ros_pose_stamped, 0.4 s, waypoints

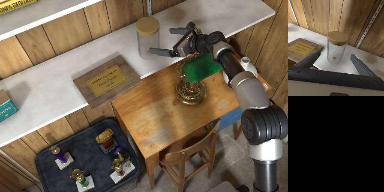R 788 -95 553, 82 33 -46, 37 -93 0, 128. Camera 64 342 1426, 50 -22 -84, -49 -87 -6
pose: {position: {x: 0.7884, y: -0.0951, z: 0.5528}, orientation: {x: -0.840, y: -0.163, z: -0.508, w: 0.097}}
gripper: {position: 0.1280}

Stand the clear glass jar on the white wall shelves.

pose: {position: {x: 0.7421, y: -0.1138, z: 0.5609}, orientation: {x: -0.848, y: -0.167, z: -0.493, w: 0.097}}
